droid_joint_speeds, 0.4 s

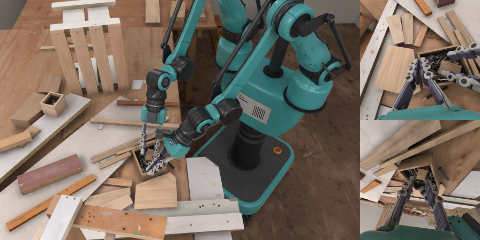R joints 2 34 149 17 62 -38, 621 -133 64, 48 24 -85, -52 85 -5, 32. L joints -20 44 149 5 48 -7, 669 -75 49, 60 -29 -75, -43 -90 0, 4. Torso joints 83. Camera 1046 348 943, -52 -42 -75, -65 76 3

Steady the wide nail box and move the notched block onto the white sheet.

[0.00, 0.08, 0.08, 0.01, 0.00, -0.02, 0.73, 0.00, 0.00, 0.00, 0.00, 0.00, 0.00, 1.00, 0.000]
